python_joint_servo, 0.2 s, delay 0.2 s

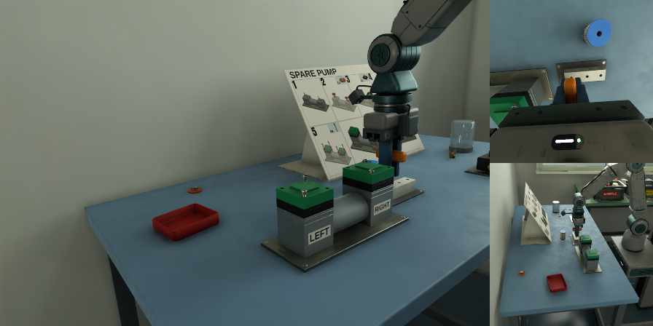R joints 6 10 3 124 -2 47 -3, 440 -24 60, -1 -1 -100, 2 -100 1, 15. Torso joints 430. Base. Camera 44 563 275, 82 -51 -26, -55 -83 -6
arm.servo_j([0.109, 0.176, 0.057, 2.158, -0.028, 0.818, -0.058])
arm.gripper.move(0.015)
torso.move(0.430)
base.move(0.000, 0.000, 0.000)

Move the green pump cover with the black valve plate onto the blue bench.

arm.servo_j([0.109, 0.177, 0.057, 2.157, -0.029, 0.819, -0.057])
arm.gripper.move(0.044)
